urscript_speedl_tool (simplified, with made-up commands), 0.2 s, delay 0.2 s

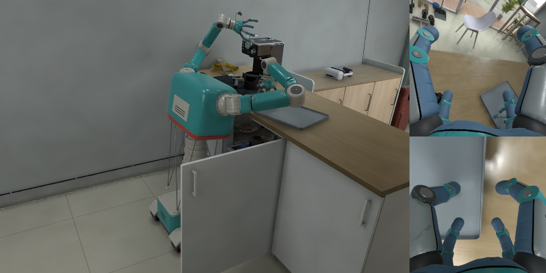R 394 705 2018, 8 99 9, 3 -9 100, 62, tips 0 -37 123, 38 0 124, 0 38 123, -38 0 123. L 317 371 2355, 97 24 0, 24 -95 -22, 120, tips 0 67 123, 66 0 123, 0 -66 123, -67 0 123. Base. Camera 1618, 1 43 90, 100 -3 0

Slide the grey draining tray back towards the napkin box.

right: speedl(in_tool([0.009, 0.003, 0.016, 0.03, 0.03, 0.02]), a=5)
right: rq_move(171)
right: set_thumb([0.000, 0.002, -0.008])
right: set_index([-0.010, 0.000, -0.010])
right: set_middle([0.000, -0.005, -0.007])
right: set_ring([0.010, 0.000, -0.010])
left: speedl(in_tool([0.000, 0.000, 0.000, 0.00, 0.00, 0.00]), a=5)
left: rq_move(13)
left: set_thumb([0.000, 0.000, 0.000])
left: set_index([0.000, 0.000, 0.000])
left: set_middle([0.000, 0.000, 0.000])
left: set_ring([0.000, 0.000, 0.000])
set_base([0.000, 0.000, 0.00])
